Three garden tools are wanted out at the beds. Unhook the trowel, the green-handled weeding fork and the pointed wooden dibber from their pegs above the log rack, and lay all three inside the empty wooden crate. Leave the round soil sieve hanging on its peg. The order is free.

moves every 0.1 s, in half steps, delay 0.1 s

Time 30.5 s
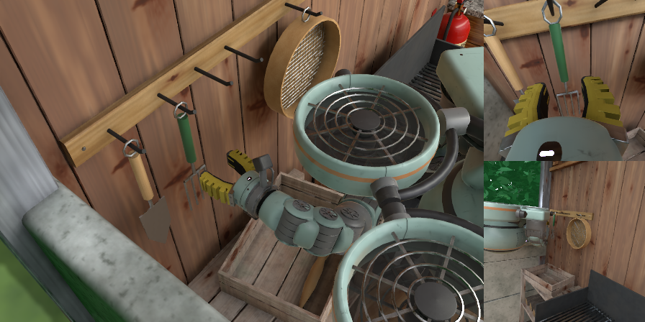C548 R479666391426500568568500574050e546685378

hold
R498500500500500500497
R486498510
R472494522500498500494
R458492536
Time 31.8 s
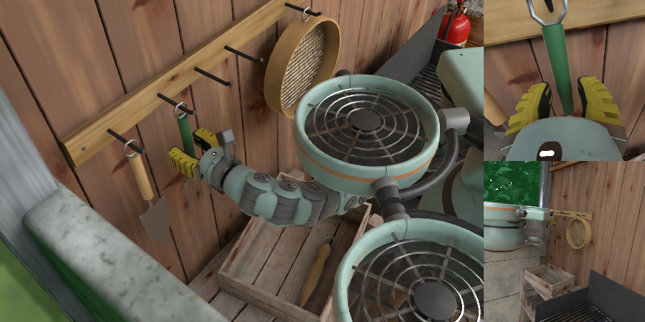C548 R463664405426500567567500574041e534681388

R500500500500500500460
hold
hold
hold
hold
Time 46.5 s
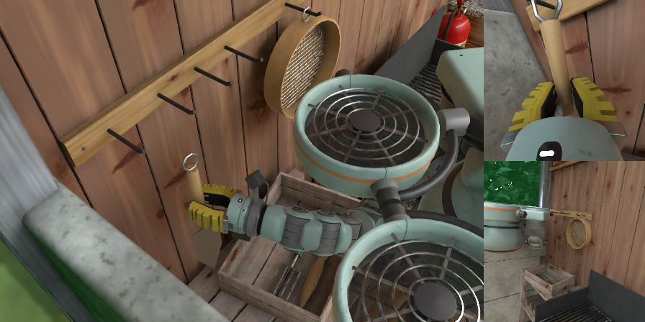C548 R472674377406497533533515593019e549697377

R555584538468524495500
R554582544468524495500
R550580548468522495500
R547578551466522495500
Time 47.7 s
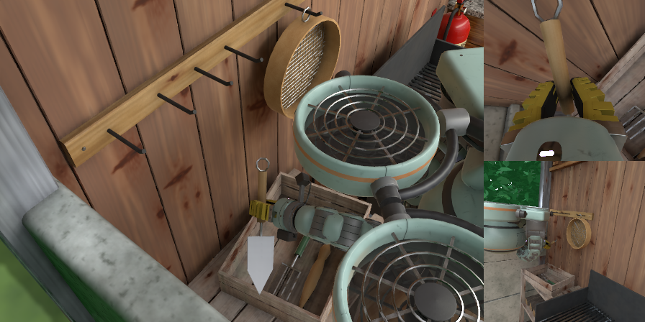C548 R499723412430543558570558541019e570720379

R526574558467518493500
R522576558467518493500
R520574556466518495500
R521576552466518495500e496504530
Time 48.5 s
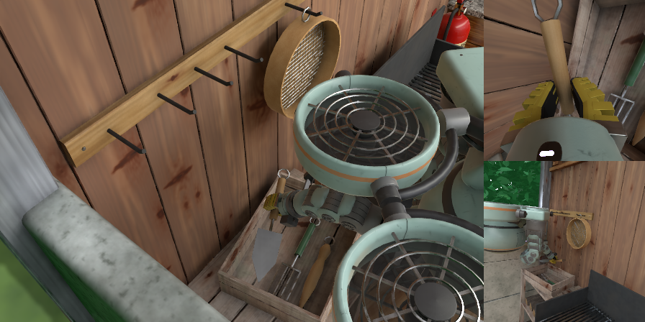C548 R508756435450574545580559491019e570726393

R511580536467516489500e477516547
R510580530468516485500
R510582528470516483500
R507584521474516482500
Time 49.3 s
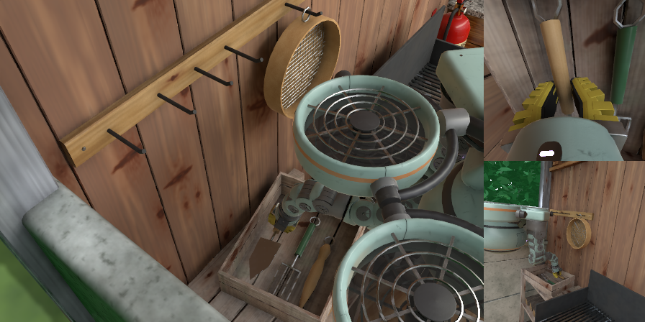C548 R511791444475594523583533456019e560736414

R500538500501500496500
R500524500
R500518498500498498500
R500510500
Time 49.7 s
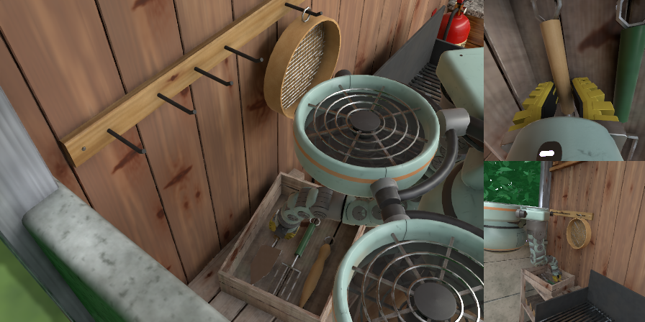C548 R511799444478595523584531456019e560740418

hold
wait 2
R500500500500500500524
hold
hold
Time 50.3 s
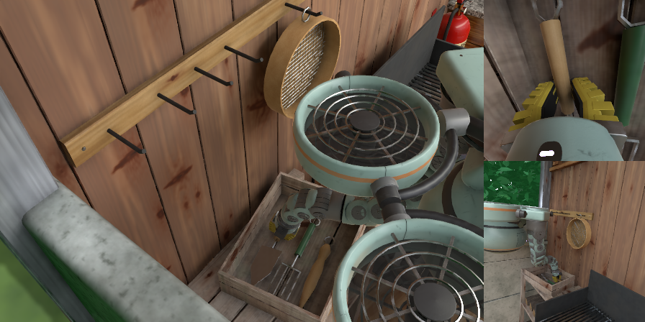C548 R511800444478595523584530456019e560740419

hold
hold
hold
R500500498
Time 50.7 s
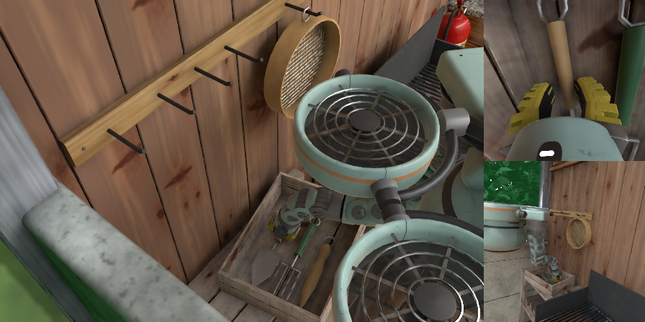C548 R511800444478595523584531456038e560740419

hold
R498488500
R498466500500500502500
R496440497501500504500
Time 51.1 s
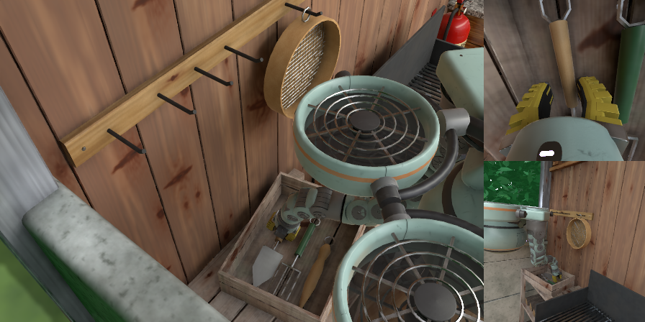C548 R511798444478595523584530456039e559740418

R496418497501500506500
R496404497503500508500
R494396499504500513500
R496398497504500517500
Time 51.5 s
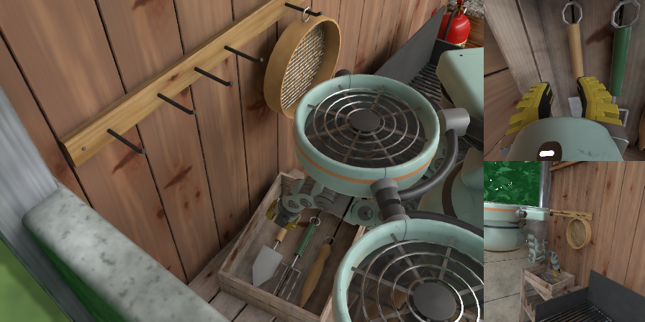C548 R511781444473593524583536456039e560733412

R496398499505500521500
R498410498505500521500e512474475
R498428498503500519500e510488485
R496452499504498515500
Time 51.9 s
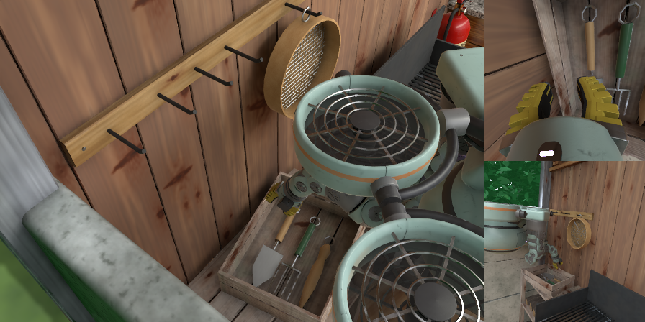C548 R511762444460588527577548457039e562726406

R498480500
hold
R500500500500502500500
hold
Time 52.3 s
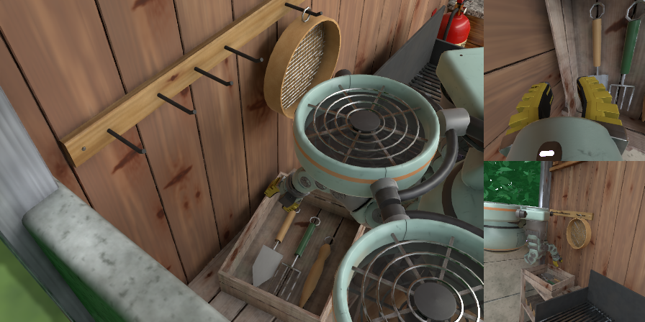C548 R511758444456585528575552458039e563725404

hold
hold
hold
hold
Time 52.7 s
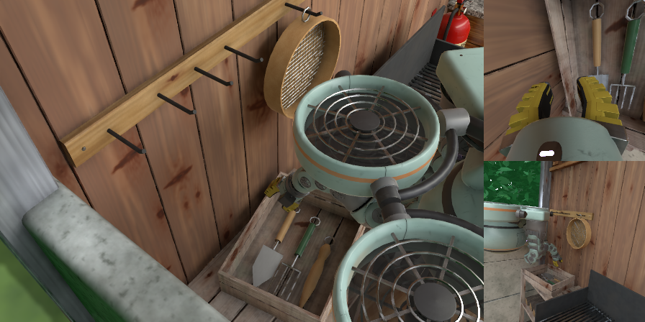C548 R511758444456585528574552458039e563725404

hold
hold
hold
hold
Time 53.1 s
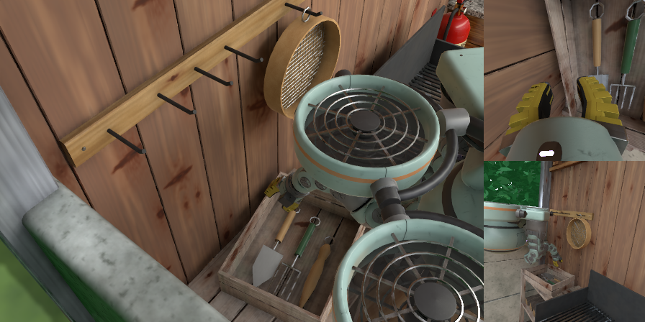C548 R511758444456585528574552458039e563725404

done
